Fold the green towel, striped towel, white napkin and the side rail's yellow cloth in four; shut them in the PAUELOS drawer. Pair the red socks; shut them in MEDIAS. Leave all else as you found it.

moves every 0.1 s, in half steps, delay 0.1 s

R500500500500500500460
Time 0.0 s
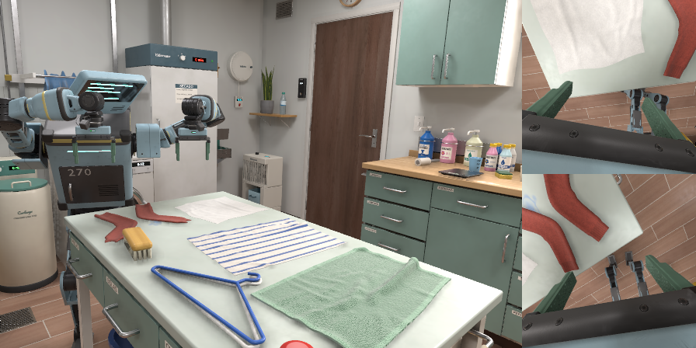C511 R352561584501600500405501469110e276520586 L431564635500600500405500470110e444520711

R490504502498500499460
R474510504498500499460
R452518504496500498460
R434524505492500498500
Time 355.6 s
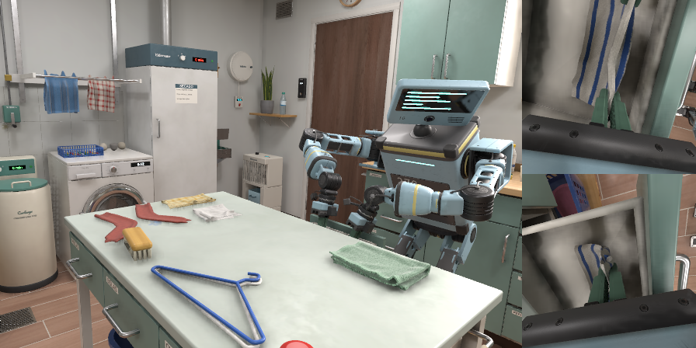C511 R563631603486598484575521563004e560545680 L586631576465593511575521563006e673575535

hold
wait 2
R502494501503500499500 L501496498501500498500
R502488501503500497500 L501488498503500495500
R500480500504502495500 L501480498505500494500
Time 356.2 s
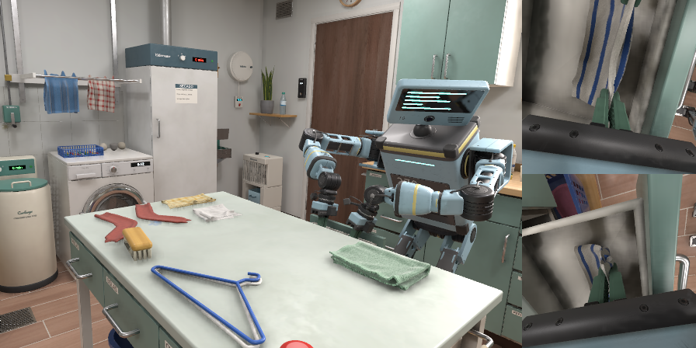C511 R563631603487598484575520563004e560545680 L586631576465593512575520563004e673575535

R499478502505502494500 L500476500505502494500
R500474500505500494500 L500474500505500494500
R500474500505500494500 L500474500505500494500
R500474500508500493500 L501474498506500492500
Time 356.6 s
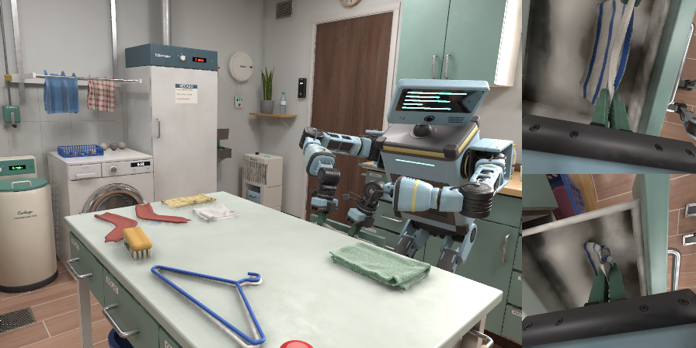C511 R563625603491599488576515563004e561543680 L586625576470594516576514563004e672572536

R500474500509500491500e505484489 L501474498507500490500
R500472500509500491500 L501474498507500490500
R500472500509500491500 L498472499507500490500
R499474502509500491500 L500474500507500490500
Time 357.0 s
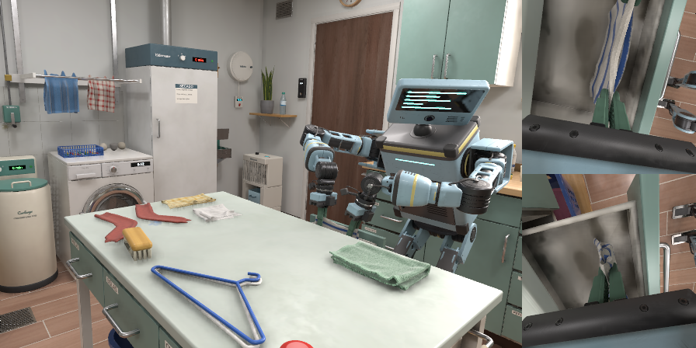C511 R563619603497600494577506564004e562540678 L586619575476595520577506563004e670569537

R499474502509500491500 L502474501509500491500
R502474501509500489500 L504474502509498489500
R504472502510500487500 L504472502510500487500
R503472503511502485500 L504472502511500485500
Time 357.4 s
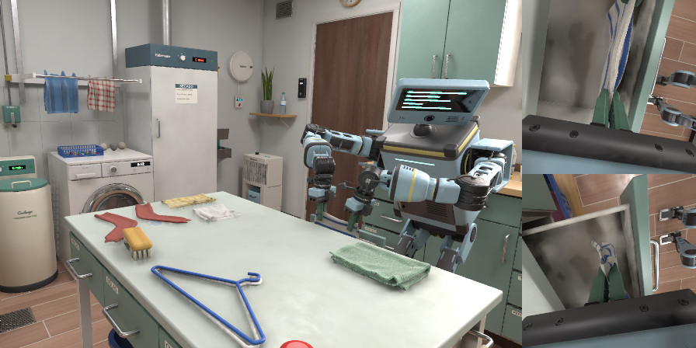C511 R563613603505600500577496564004e562539676 L586614576483595526577496564004e667566538

R505474504511500485500 L503472503511500485500
R504478502509500489500 L504478502509500489500
R504484502508500493500 L504486502506500492500e491488505
R502492501504500495500 L502492501504500495500
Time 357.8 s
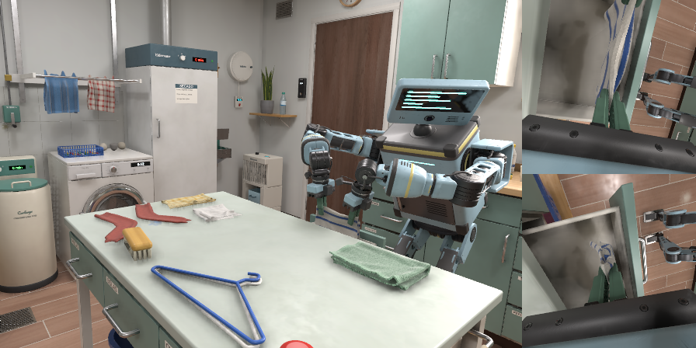C511 R564609603513599507576485563004e563539674 L586609576491594533576485563004e665565540

hold
hold
R500500500
hold
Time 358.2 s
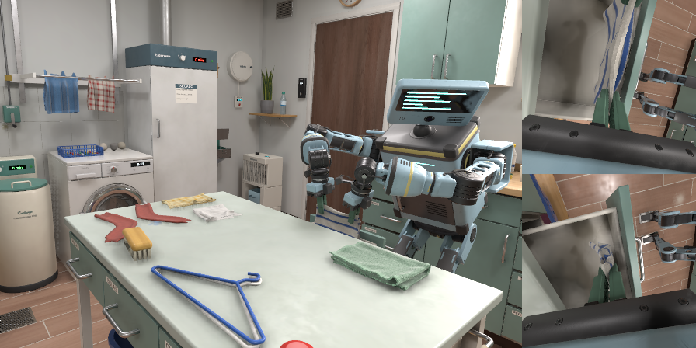C511 R564608604515598508576483563004e563539674 L587608576493594535576483562004e665564540

hold
hold
hold
hold
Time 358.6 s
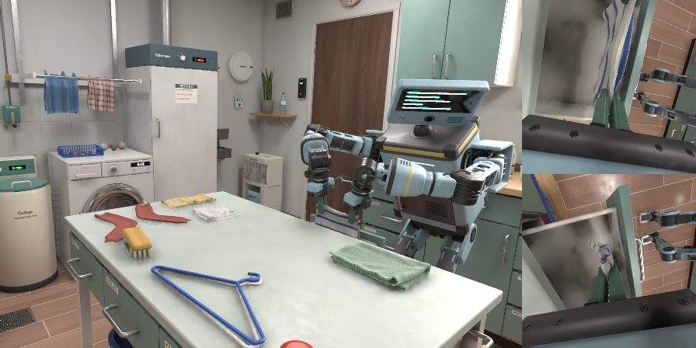C511 R564608603515598508576483563004e563539674 L587608576493594535576483562004e665564540

hold
hold
hold
R503502503501500498500 L503502503501500498500
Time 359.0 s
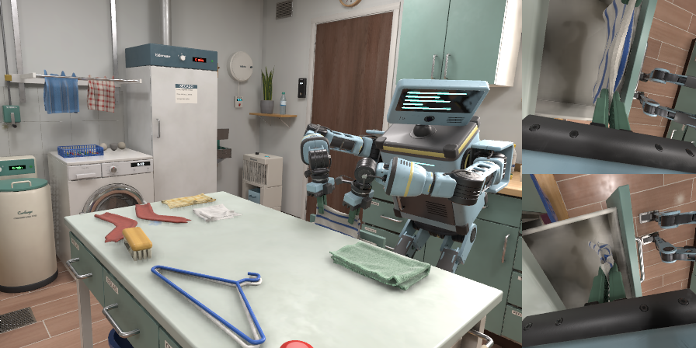C511 R564608603515598508576483563004e563539674 L587608576493594535576483562004e665564540

R504504506503500497500 L506504505502500496500
R507506510504500495500 L509508509503500493500
R508508510505500494500 L510510511506498492500
R510512511507500490500 L510510511506498492500
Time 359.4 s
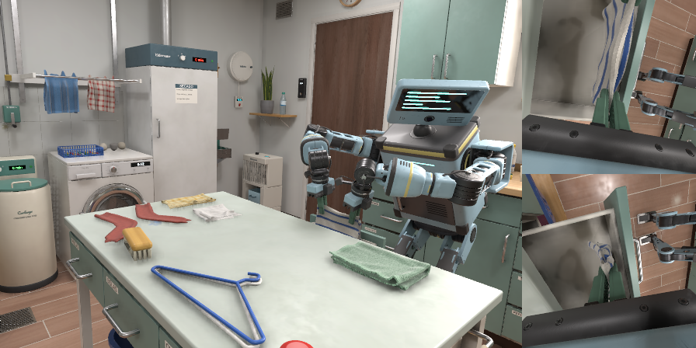C511 R565608605517598510576480562004e563540674 L588609577495593536576480562004e664564540

R509514509507500490500 L509512509506500492500
R506516505505500494500 L506516505505500494500
R501516503 L503518503
R498516499 L498516499
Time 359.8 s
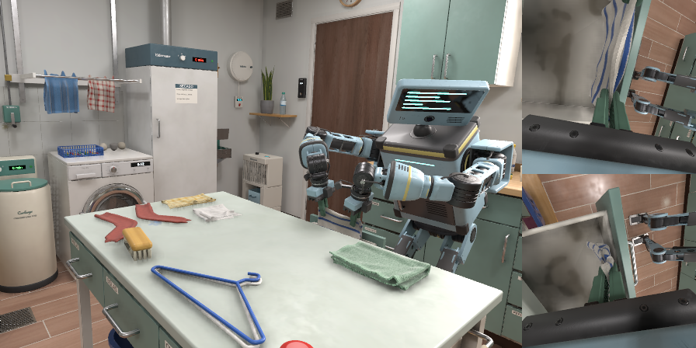C511 R567612606523596514574473561004e563543673 L590612579500592540574473562004e664567541

R496518498499500502500e502500496 L497516497499500502500
R494518495496500505500 L494518495496500505500
R493514492494500508500 L493516492494500508500
R488514492494500508500 L491514491494500508500
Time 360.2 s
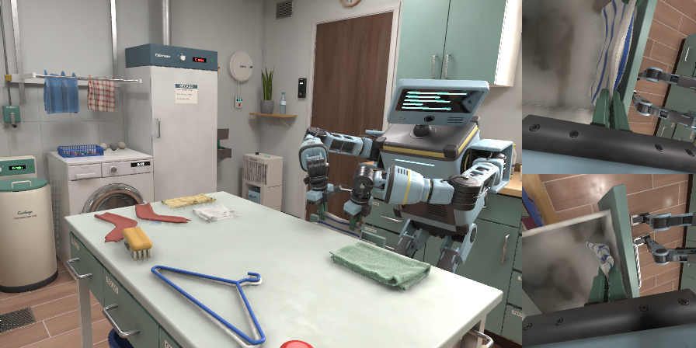C511 R566615606521597512575476562004e563543673 L588616578498593538574476562004e665569541

R487512490492500507500 L487512490494500508500
R487512490492500507500 L487512490492500507500
R487512490494500508500 L487512490491500509500
R488512492493500510500 L487512490491500509500
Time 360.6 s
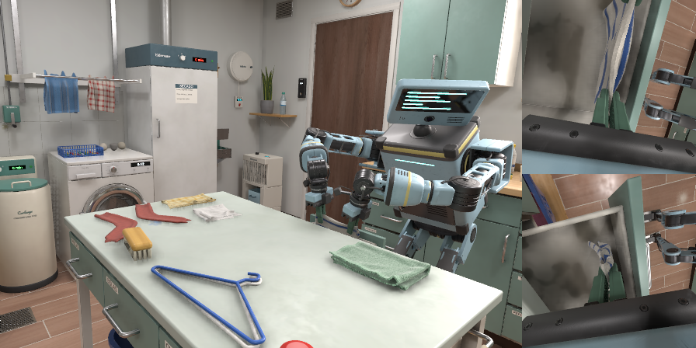C511 R563618603515599507576484563004e563544673 L586618576492594533576484563004e665570541

R487512490491500511500 L488512488492500512500
R487512490491500511500 L487512490492500512500
R487514490491500511500 L487512490491500511500
R487514490491500511500 L487512490491500511500e504496495
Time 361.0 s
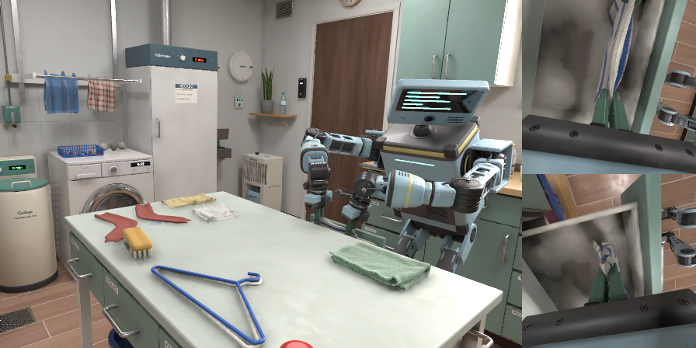C511 R561621601507600501577494564004e562544674 L583621574484595527577495564004e666570540

R487512490491500511500 L487512490491500511500
R489512491491500511500 L488512488491500511500
R486514491491500511500 L489512491491500511500
R486514491492500512500 L489512491491500511500
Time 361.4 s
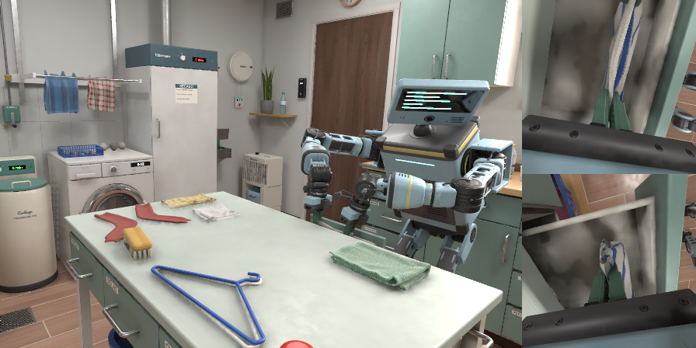C511 R558623599499600494577504564004e562544675 L581624572477595521577504564004e667570539

R489514491492500512500 L489514491491500511500
R489512491491500511500 L488514488491500511500
R487512490490500513500 L488514488491500511500
R486514491490500513500 L489514491491500511500
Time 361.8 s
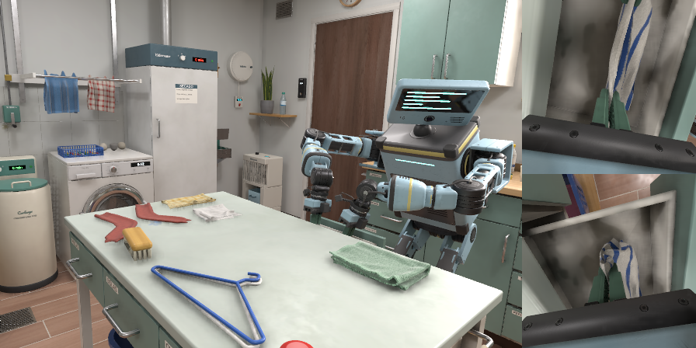C511 R555627597490599487576516563004e562545675 L578627570469594513576516563004e668572539

R489514491491500511500 L489514491491500511500
R489512491491500511500 L489512491492500512500
R489512491491500511500 L489512491492500512500
R488514492491500509500 L489512491491500511500
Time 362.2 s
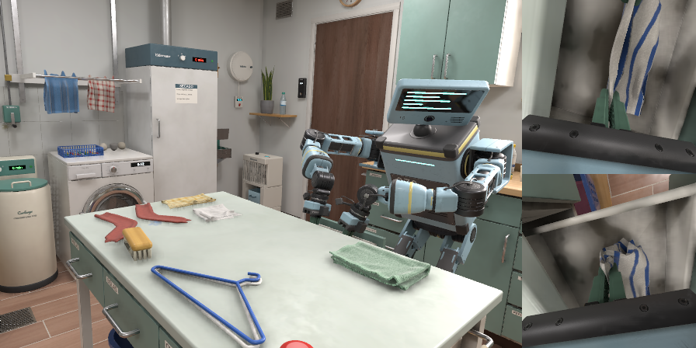C511 R553629595483597481575525562004e562546676 L576629568462592508574525562004e669573538

R488514492491500509500 L489512491491500511500
R488512492492500512500 L489514491491500509500
R489512491492500512500e502498496 L490514489491500509500
R487512490491500509500 L490512489491500511500
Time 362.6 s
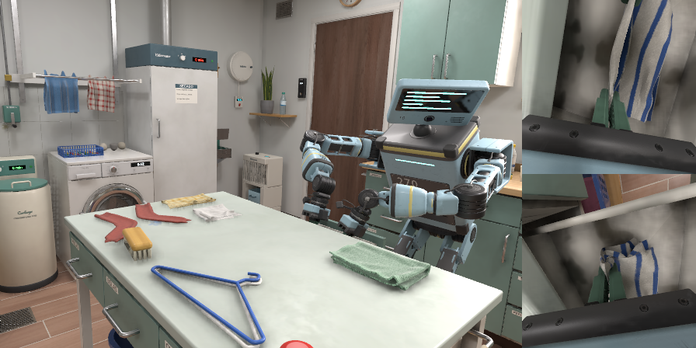C511 R551632593475593475572536559004e562547675 L573633566455589502572535560004e670575538

R487510490491500509500 L489510491492500512500
R486512491491500509500 L487510490493500510500
R489510491493500510500 L487510490491500509500
R490508493494500508500 L491508491492500507500
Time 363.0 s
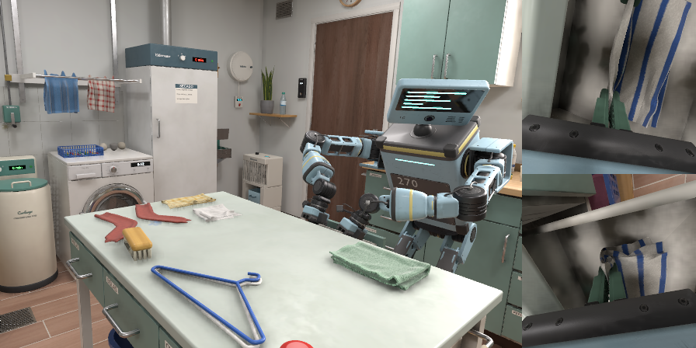C511 R548635591468590469569544557004e562549675 L571635563448585497569544558004e670577539

R494506495495500506500 L494506493495500506500
L495502496
R498500499
hold
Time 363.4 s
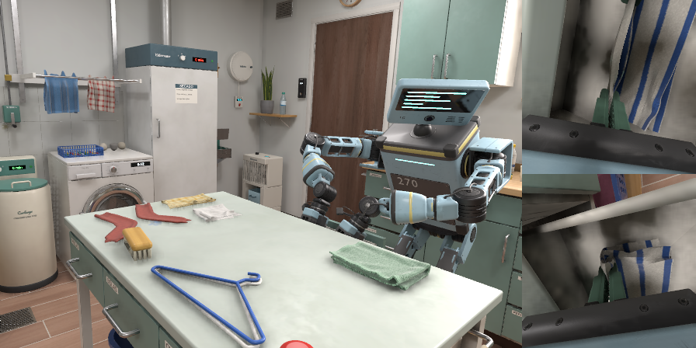C511 R547636590465588467568548556004e561550675 L569636562445583494567548556004e670578539

hold
hold
R500498500499500502510 L501498503500502500510
R500498500499498502518 L501496503499502502518
R502498501 L501496503
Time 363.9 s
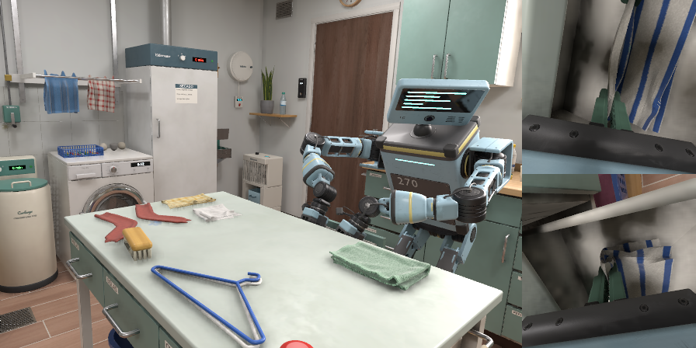C511 R547636590465587466567548556016e561550675 L569636563445583494568548556020e670578539

R502496501 L501496503
R503490503 L503490503e500488496
R506480507500500500504 L506480505500500500504
R513468510501500498500 L513468510501500498500
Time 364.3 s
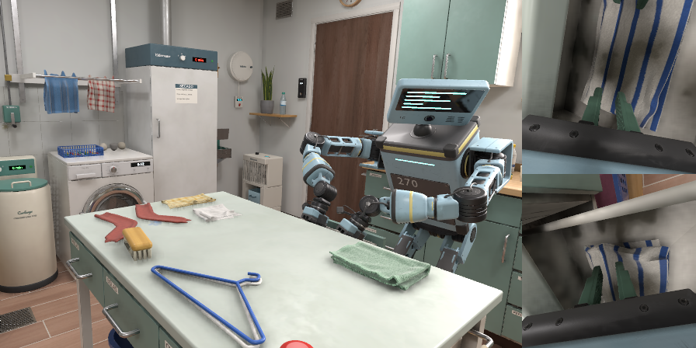C511 R547635590465587466567549556022e561549675 L570635563444583494567549556022e670577538

R518456513502500496504 L518456513503500495504
R524438520505500494500e502454521 L524438520505500494500e501484494
R530426525509500491505 L530426525509500491505e504460486
R533416528513502486500 L534418527511500485500e502442486
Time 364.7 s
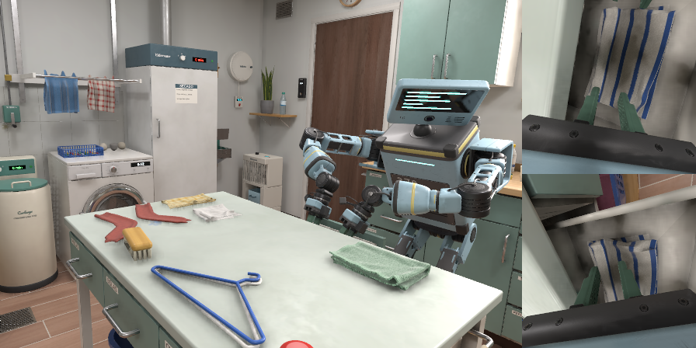C511 R551623594468589468568545557035e561540681 L574623567448585497569545557035e672570535

R533416528514502484500 L534416527512500484500e500446491
R521446516509500489500 L522446519509500489500e496468498
R508482506
L500502500
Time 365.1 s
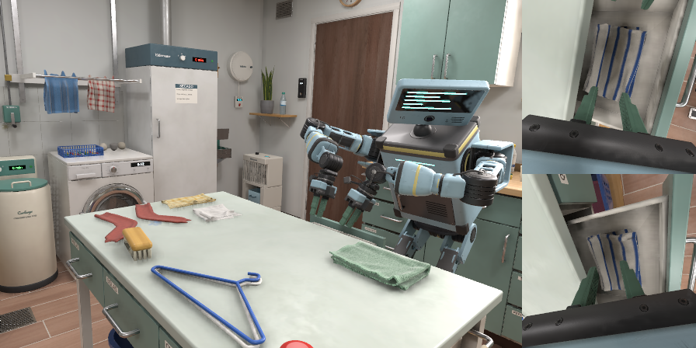C511 R557609598475594475572535560035e562533684 L580609571455589503572535560035e672563534

hold
hold
hold
R501496503497500503510 L503486493500494500515
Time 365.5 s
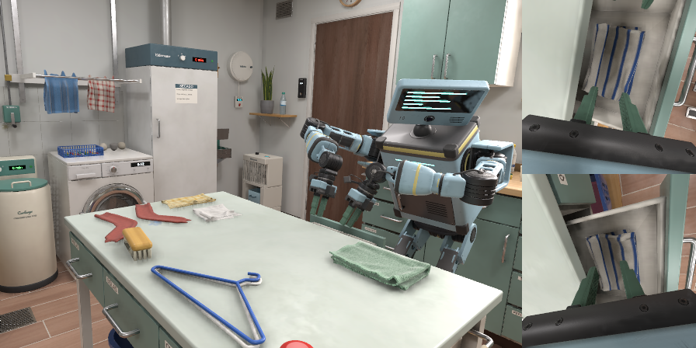C511 R557609598476594475572535560035e562533684 L580609571455589503572534560035e672563534

R502492505496500505500 L508470484500486500500
R503486512494500508500 L515454472500476500500
R503484517491500511500 L519446458500470500500
R501484518490500513500 L522448448500468500500
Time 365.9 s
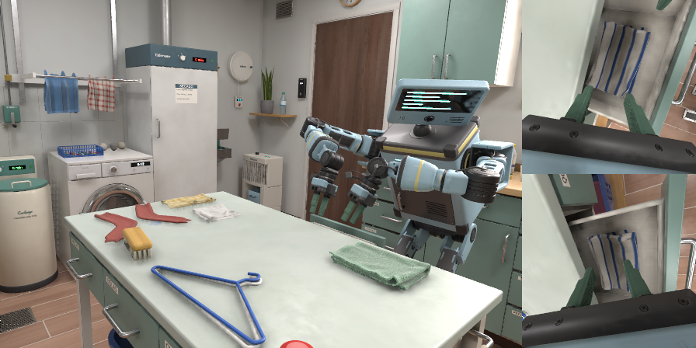C511 R558607600471592472570540559045e562531688 L582602567455589497564534569050e674558532

R499486517490500513510 L521454441500468500520
R497488516491500509500 L517466444502468501500
R495490515492500507500 L515476448505468503500
R494492513494500508500 L512482455507468503500e521488488
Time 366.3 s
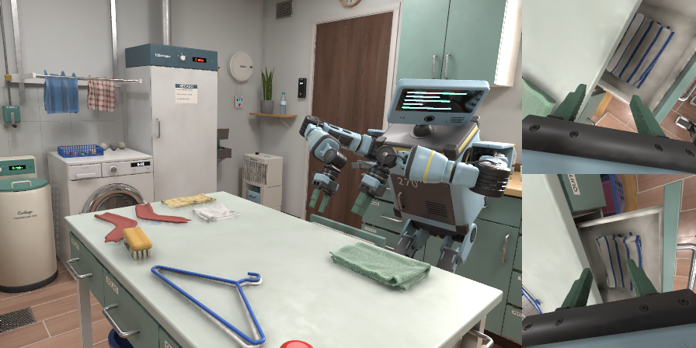C511 R557604604465587466567549556055e562531693 L586593556457589489548534581070e678555529

R495494511494500508500 L510484454508468502500
R495494511495500506500 L508486453508470502500
R495494511495500506500 L509488451509470504500
R494494513495500506500e496514522 L511490448509468504500
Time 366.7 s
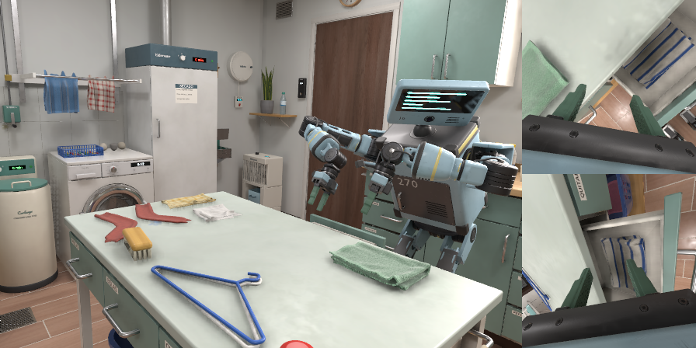C511 R556602606459583461564556553055e562532698 L589589545458589484525528593070e683553527

R496494514495500506500e495520526 L509490447510468502500
R493496515495500506500 L507490446509470504500
R494496513495500506500 L507492446509470504500
R494496513495500506500 L507494446508468502500
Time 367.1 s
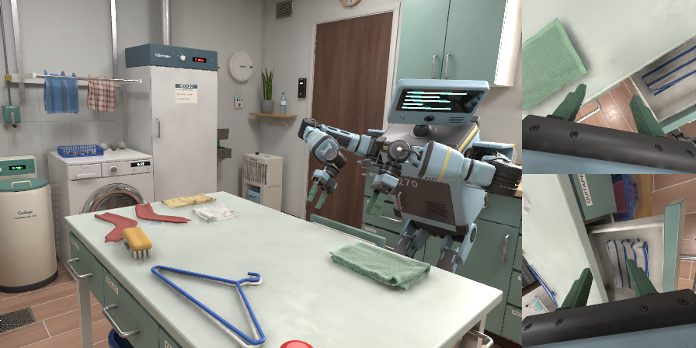C511 R555601609456579458561561551055e561534702 L590588535460590481504523597070e685553526

R495496511495500506505 L506496448508468502510
R494496513495500506500 L504496449509470504500
R494496513494500508500 L505498447508470506500
R492496512492500507500 L503502440508470506500
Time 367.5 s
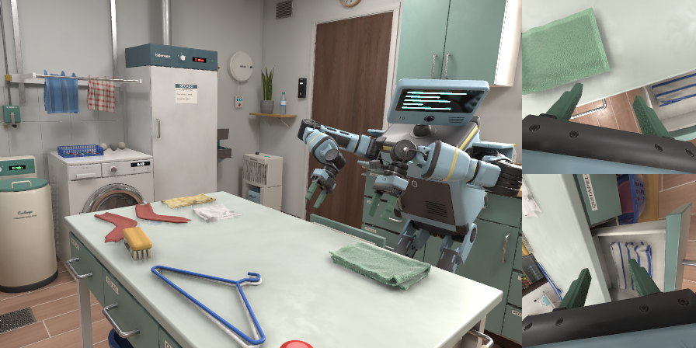C511 R554600612452575455558566548060e561536707 L592587523463590478481515597080e686553525

R491498514491500509500 L501506432508468506500e503498499
R490498513493500510500 L498508428507468508500
R490498513493500510500 L497510430506470507500
R491498511491500509500 L495518434506470507500
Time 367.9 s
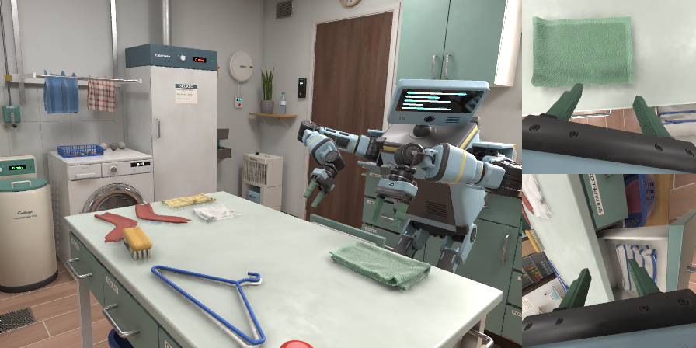C511 R552599615446568451552573544060e561539713 L592588507464590475455507589080e686553525

R491498511491500509500 L493522439507470508500
R492498507494500508500 L492518450506476505500
R494498504496500505500 L492514465503482503500
R497500503 L495508482501490503500
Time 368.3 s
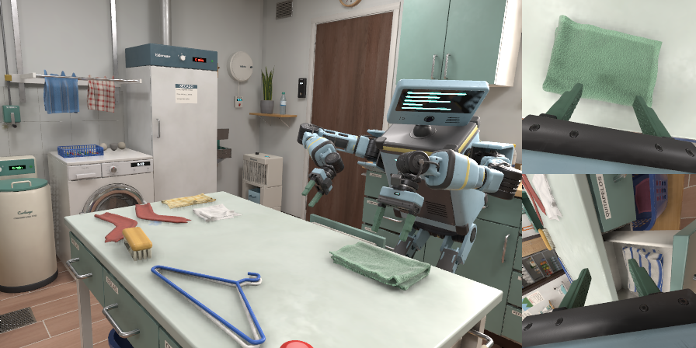C511 R550599617442562447548578540060e562542716 L591592495466590473438501579080e683555527

hold
R500500500
hold
hold
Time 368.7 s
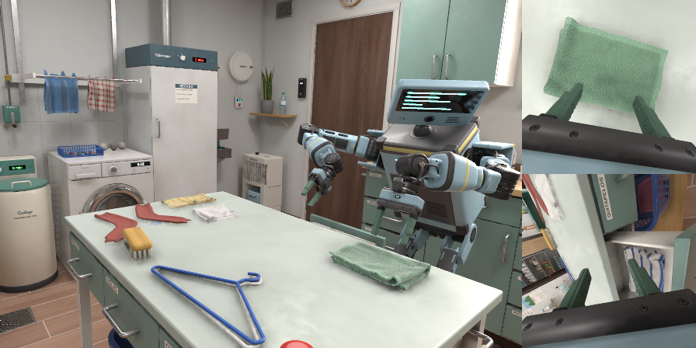C511 R550599617442562447548579539060e562542716 L590593493466590472436500577080e682555527

L497504497
L494506495
L487510494
L486512491
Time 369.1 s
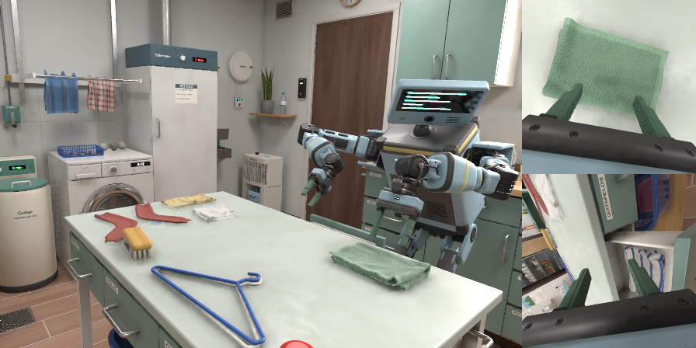C511 R550599617442562447548579539060e562542716 L589594492466590472436500577080e681556528

L484516491
L484516491
L486516491
L488516492
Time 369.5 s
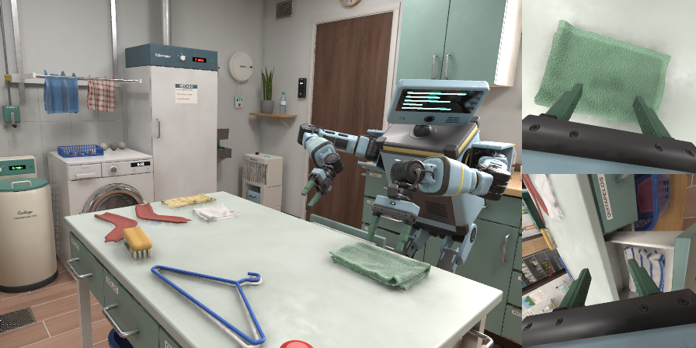C511 R550599617442562447548579539060e562542716 L586597491466590472436500577080e676557530

L490520493
L492522494
L494522495
L495520497
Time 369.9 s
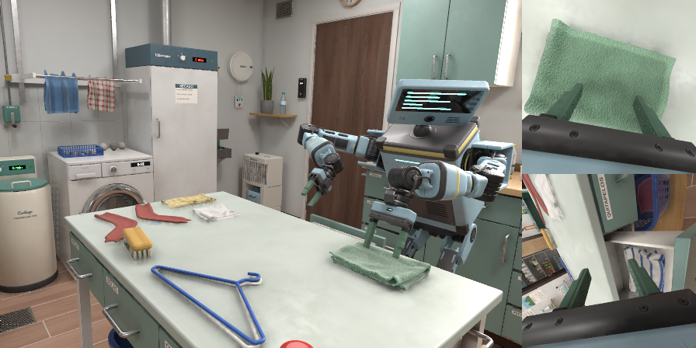C511 R550599617442562447548579539060e562542716 L584602489466590472436500577080e674559532

L496518498
L498514499
hold
hold
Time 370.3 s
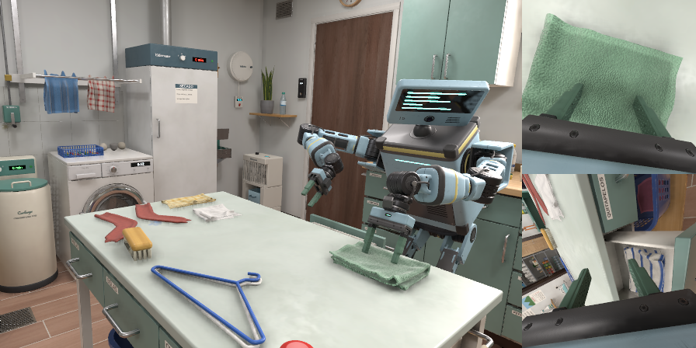C511 R550599617442562447548579539060e562542716 L583605489466590472436500577080e673560533

hold
hold
L500502500
L500504500
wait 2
L500502500
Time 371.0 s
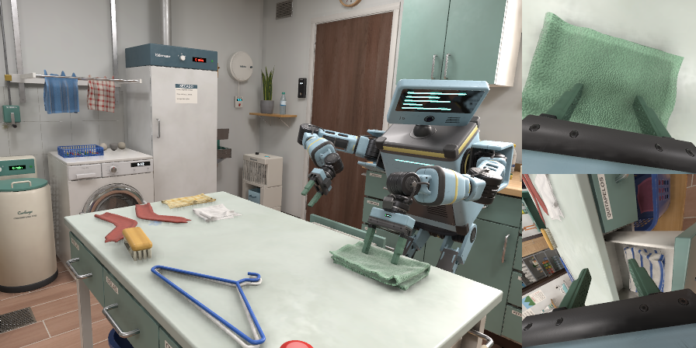C511 R550599617442562447548579539060e562542716 L583605489466590472436500577080e673561532

L500504500
hold
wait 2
L497504503
L494504508
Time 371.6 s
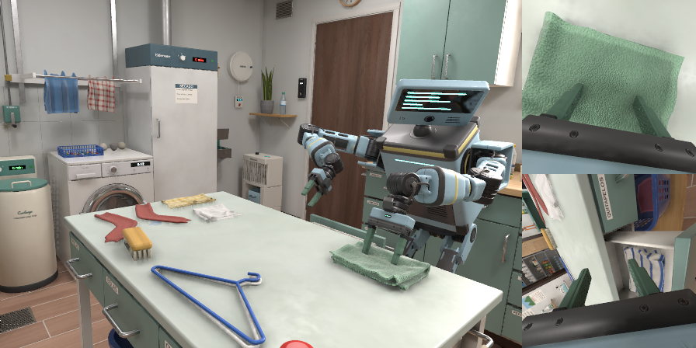C511 R550599617442562447548579539060e562542716 L583605489466590472436500577080e673561533

L490502517
L485502524
L481504527
L480504528
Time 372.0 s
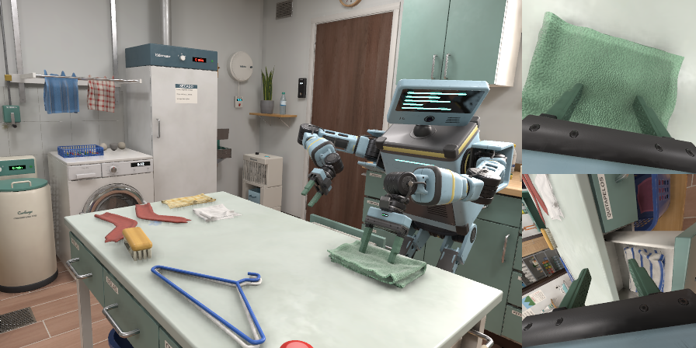C511 R550599617442562447548579539060e562542716 L581606493466590472436500577080e672561534

L482504529
L482504529
L482504529501502498500
L481504531
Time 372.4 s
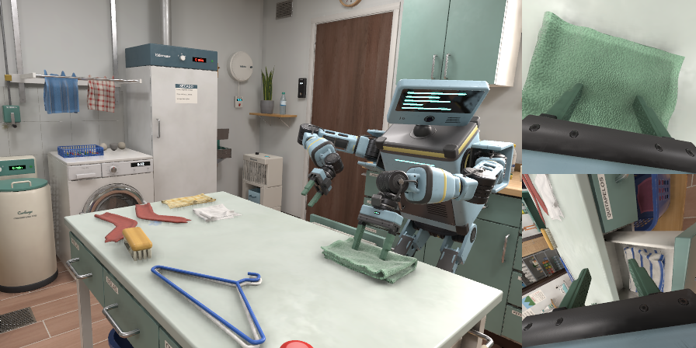C511 R550599617442562447548579539060e562542716 L577606498466590472436500577080e669561536

L481504531
L482504529
L482504529500500500500
L480504528
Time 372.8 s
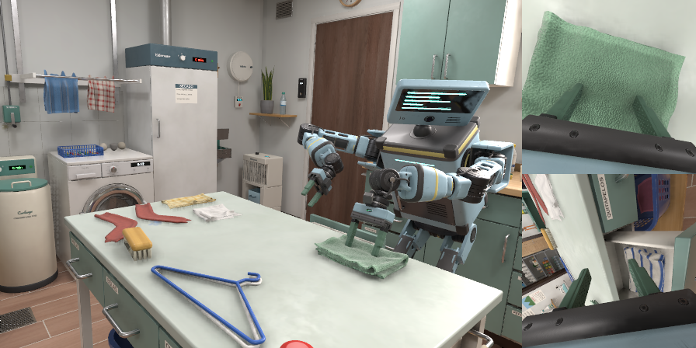C511 R550599617442562447548579539060e562542716 L574606504466590472437500577080e666561538

L480504528
L481504531
L482504529
L482504529
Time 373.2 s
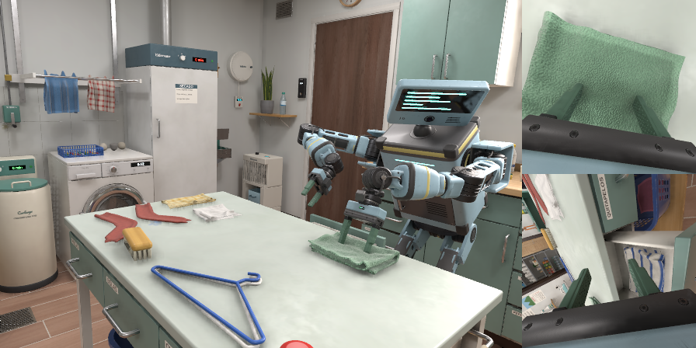C511 R550599617442562447548579539060e562542716 L570606510466590472437500577080e663561541

L482502529
L482504529
L481504531
L481504531
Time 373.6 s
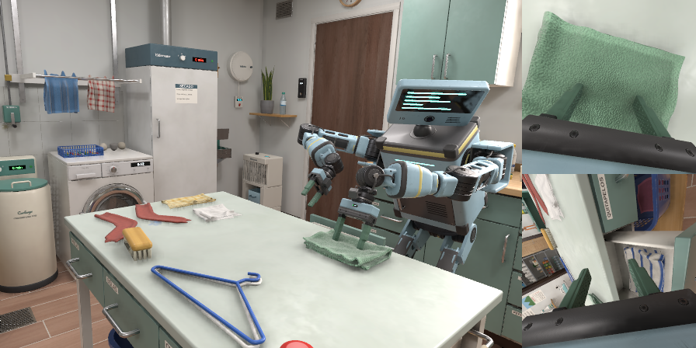C511 R550599617442562447548579539060e562542716 L566606516466590472437500577080e660561545

L482502529
L482502529
L483504527
L485504522
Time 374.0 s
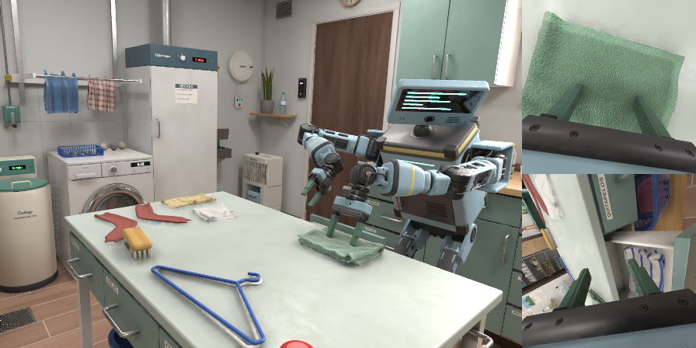C511 R550599617442562447548579539060e562542716 L563606522466590472437500577080e657561548

L490502513
L495502506
hold
hold
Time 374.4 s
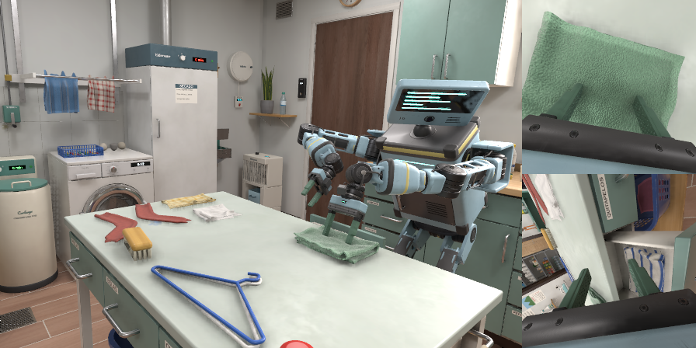C511 R550599617442562447548579539060e562542716 L561606524467590472437500577080e656561550

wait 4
L495504506
L491504514
L485502522
L480502528
